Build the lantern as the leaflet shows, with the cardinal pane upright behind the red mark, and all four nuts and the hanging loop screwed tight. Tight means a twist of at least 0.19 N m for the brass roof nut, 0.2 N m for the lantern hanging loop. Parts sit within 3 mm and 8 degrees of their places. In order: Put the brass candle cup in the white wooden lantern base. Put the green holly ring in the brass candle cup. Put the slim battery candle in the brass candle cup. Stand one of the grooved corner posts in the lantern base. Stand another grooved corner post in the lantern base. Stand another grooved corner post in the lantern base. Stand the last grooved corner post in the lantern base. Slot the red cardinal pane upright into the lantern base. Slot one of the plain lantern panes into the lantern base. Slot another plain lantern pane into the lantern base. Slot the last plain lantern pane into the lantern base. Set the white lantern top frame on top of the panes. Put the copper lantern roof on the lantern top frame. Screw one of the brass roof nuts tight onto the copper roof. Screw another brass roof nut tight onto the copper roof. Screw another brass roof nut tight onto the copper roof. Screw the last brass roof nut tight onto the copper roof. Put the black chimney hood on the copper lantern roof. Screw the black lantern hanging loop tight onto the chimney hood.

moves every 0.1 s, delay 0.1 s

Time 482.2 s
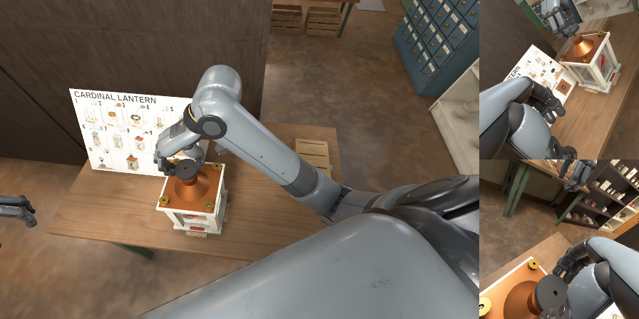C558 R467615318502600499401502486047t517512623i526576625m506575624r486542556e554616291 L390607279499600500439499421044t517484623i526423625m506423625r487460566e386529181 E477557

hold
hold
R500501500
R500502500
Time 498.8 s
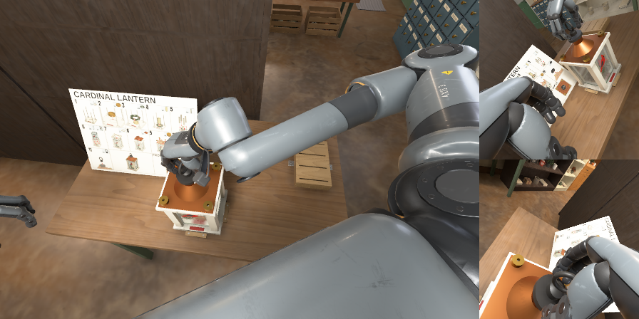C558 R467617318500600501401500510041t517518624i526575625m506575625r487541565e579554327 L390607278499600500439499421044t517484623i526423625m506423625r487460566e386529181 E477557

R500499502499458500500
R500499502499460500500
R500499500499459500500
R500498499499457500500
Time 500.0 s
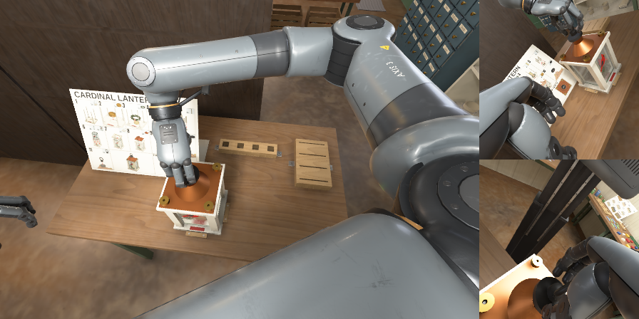C558 R467617318499600498533499406041t517518624i526575625m506575625r487540567e539554335 L390607278499600500439499421044t517484623i526423625m506423625r487460566e386529181 E477557

R501502500500474499500
R501501500501489499500
hold
hold
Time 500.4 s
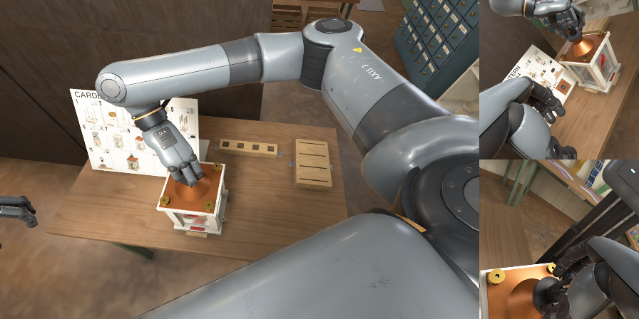C558 R468618318500600499561499421041t517518624i526575625m506575625r487540567e534554334 L390607278499600500439499421044t517484623i526423625m506423625r487460566e386529181 E477557

Rt500501500i500499500m500499500
Rt500505500i500495500m500495500
R499500500
Rt500505500i500495500m500495500
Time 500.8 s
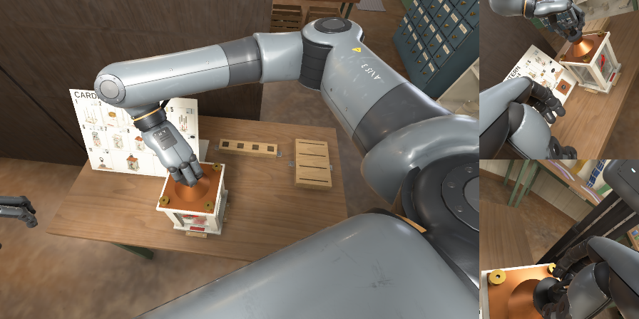C558 R467618318500600499561499421034t517521624i526572625m506572625r487540567e534554334 L390607278499600500439499421044t517484623i526423625m506423625r487460566e386529181 E477557

Rt500505500i500495500m500495500
Rt500504500i500495500m500495500
R500500499500501501500t500504500i500495500m500495500
R500500499500502501500t500504500i499495500m500495500
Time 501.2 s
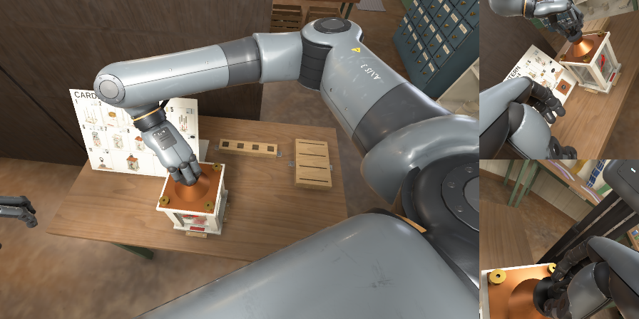C558 R467618318500600499560499420022t517527624i525565625m506565625r487540567e534554334 L390607278499600500439499421044t517484623i526423625m506423625r487460566e386529181 E477557

R500500500500504500500t500504500i500495500m500495500e503495501
R500500500500511500500t500505500i499495500m500495500
R500500500500519500500t500502499i500499499m500499499
R501500500500533500500t501507498i500496499m500497498r500500499
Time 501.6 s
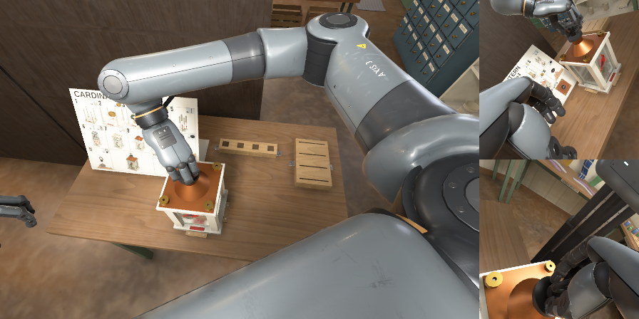C558 R467617318500600499547500412019t516528624i525563625m506563625r487540567e537553335 L390607278499600500439500421044t517484623i526423625m506423625r487460566e386529181 E477557

R501500500499547500500t502513496i500494498m500494497r500500497e538499502
R501500500499553500500t502516496i499492498m500492497 Le500498501
R500500500500554500500t502515496r500500497
R500500500500554501500i499492498m500491497r500500497
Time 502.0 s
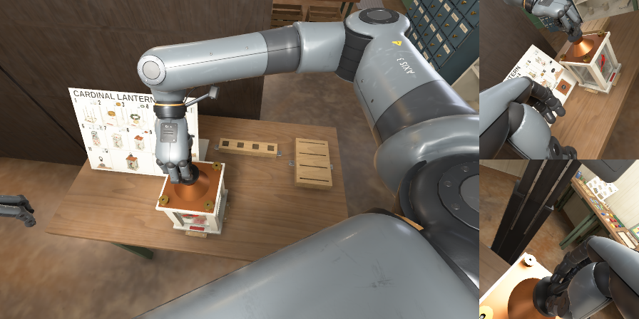C558 R467617318500600500474500403016t516530623i525562625m506563625r487540564e555551335 L390607278499600500439499421044t517484623i526423625m506423625r487460566e386529181 E477557

R500500500500553501500i499492497r500500497
R500501500500549501500r500500497
R499501501500545501500r500500497
R499501502500543500500
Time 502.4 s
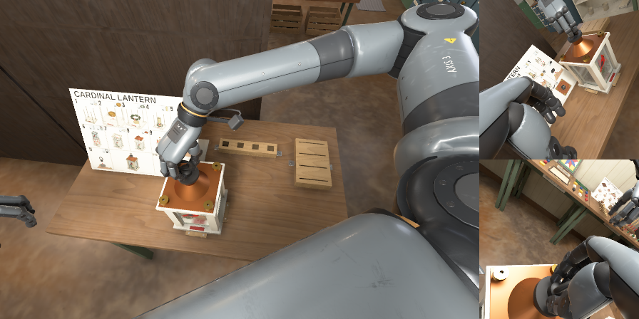C558 R467617318500600500416500446016t517530623i525562624m506563625r487540560e571547331 L390607279499600500439500421044t517484623i526423625m506423625r487460566e386529181 E477557

R500501501500540500500r500501497
R500501501500538501500
R499501501500540501500
R499501501501544500500
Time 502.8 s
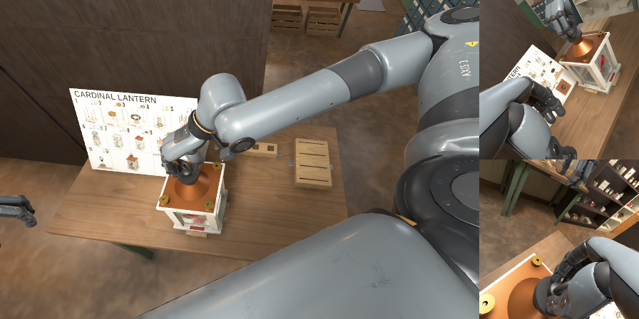C558 R467617318500600500400500503016t517530623i525562624m506562625r487541557e579550327 L390607279499600500439500421044t517484623i526423625m506423625r487460566e386529181 E477557

R499501501501548500500r500501499
R499501501501551501500
R499501502501554500500
R499501502500554500500
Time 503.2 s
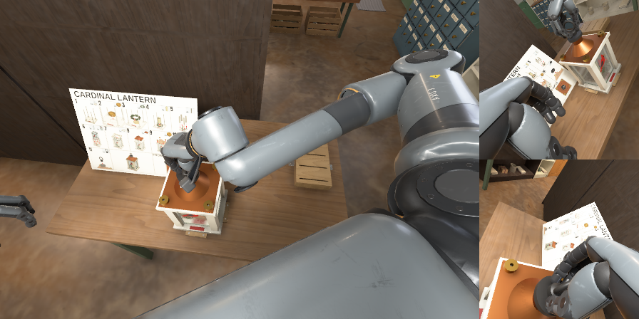C558 R467617318499600500429499570016t517530623i525562624m506562625r487542556e572567328 L390607279499600500439499421044t517484623i526423625m506423625r487460566e386529181 E477557

R500501502501550500500
R500501502501543499500e455526500
R500501502501530498500
R501501501500514498500
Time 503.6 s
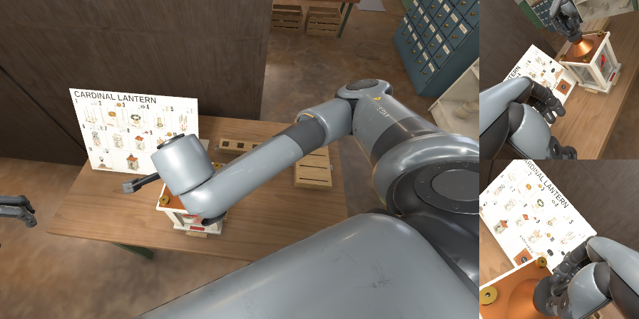C558 R467618318499600501483499599016t516529624i525561624m506562624r487542556e555579328 L390607279499600500439499421044t517484623i526423625m506423625r487460566e386529181 E477557

R501501501500504499500
Rt502514496i500495499m500494497r500501500
Rt502512497i500496499m500495498
R501500501t501507499i500498500m500497499
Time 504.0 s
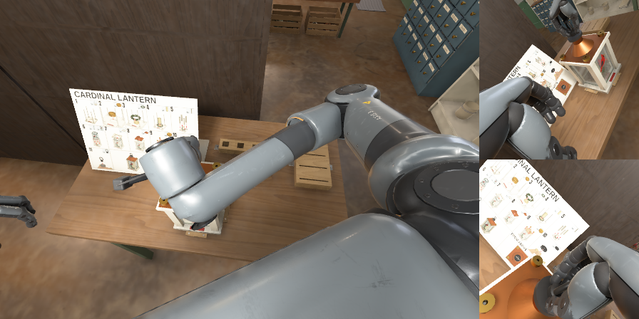C558 R467618318500600501486499599016t517529624i525561624m506562624r486543556e553580328 L390607279499600500439499421044t517484623i526423625m506423625r487460566e386529181 E477557

Rt500501500i500499500m500499500r500499500
R501499502500498500500t500499500i500500499m500501500r500499500
R501498501500496500500t500499500i500501500
R501498501500490500500t500499500i500502500m500502500
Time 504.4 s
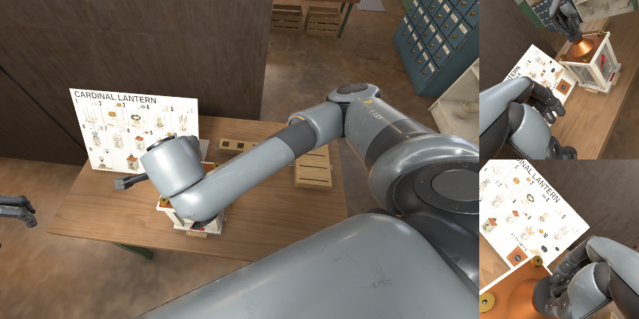C558 R467617319500600501484499599020t517526624i525562624m506563625r487542556e555579328 L390607278499600500439499421044t517484623i526423625m506423625r487460566e386529181 E477557

R501499500500478500500t500499499i500503500m500503500
R501499500500466500500t500493499i501509500m500509500r500499503
R502500499500456500500t500490499i501511500m500511500r500498506e544470499
R502500499500450500500t500492500r500498506
